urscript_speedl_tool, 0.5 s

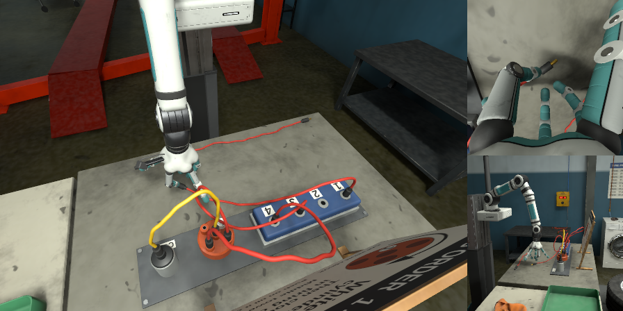R -150 578 417, -9 99 5, 42 0 91, 31, tips 0 -24 146, 113 -37 129, 14 19 146, -14 19 146, -109 -35 133. Base. Camera 637, 2 75 66, 100 -2 0

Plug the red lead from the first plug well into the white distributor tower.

speedl(in_tool([0.008, -0.002, 0.041, 0.00, 0.00, -0.02]), a=5)
rq_move(204)
set_thumb([0.000, 0.000, 0.000])
set_index([0.000, 0.000, 0.000])
set_middle([0.000, 0.000, 0.000])
set_ring([0.000, 0.000, 0.000])
set_little([0.000, 0.000, 0.000])
set_base([0.000, 0.000, 0.000])
